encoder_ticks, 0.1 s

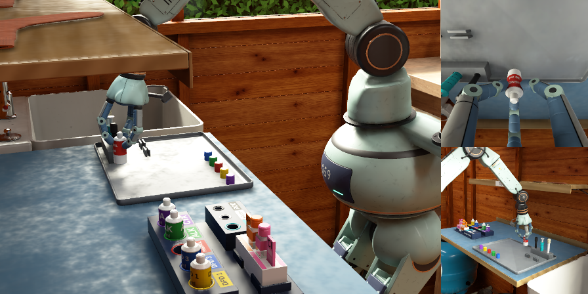R joints 14 32 97 10 31 -82, 550 -127 81, 23 0 -97, 47 87 11, 25, tips 0 -20 146, 17 10 146, -19 10 146. Torso joints 286. Base. Camera 718 1226 512, -27 -91 -32, -96 29 -1
2209,2412,3156,2157,2403,1110,25,0,-20,146,17,10,146,-19,10,146,286,0,0,2048

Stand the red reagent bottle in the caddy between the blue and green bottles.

2141,2376,3187,2109,2402,1214,10,0,-11,141,4,3,139,-6,3,140,286,0,0,2048
